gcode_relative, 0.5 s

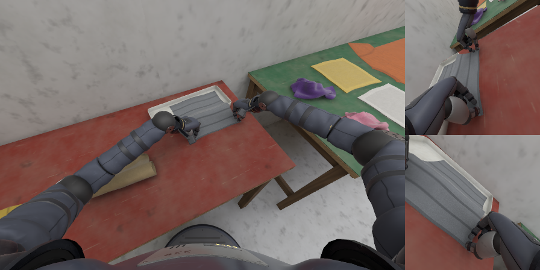R 647 -168 815, 2 1 -100, 87 50 2, 0, tips 15 38 124, 16 57 125, 6 44 74, -10 40 66, -21 39 60. L 535 42 816, 3 -2 -100, -77 64 -3, 0, tips 16 -37 124, 16 -57 126, 6 -43 74, -10 -40 66, -21 -39 60. Base. Head 0 54. Camera 122 0 1408, 58 0 -81, 0 -100 0

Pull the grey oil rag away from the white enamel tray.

T1 G91 G1 X-31.3 Y-15.6 Z0.1 A0.0 B-0.2 C0.0 S3.1
T1 M100 (thumb) 0.0 -0.9 0.0
T2 G91 G1 X-31.5 Y-14.3 Z-0.7 A0.0 B0.0 C0.0 S0.6
T2 M100 (thumb) 0.4 1.0 -0.3
